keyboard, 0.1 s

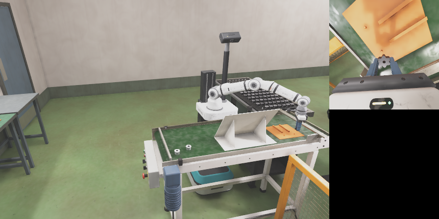R 1018 868 1513, 1 100 0, 28 0 96, 32. Base. Camera 932, -1 41 91, 100 3 0

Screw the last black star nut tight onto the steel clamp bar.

> a16 r8 w12 q7 x13
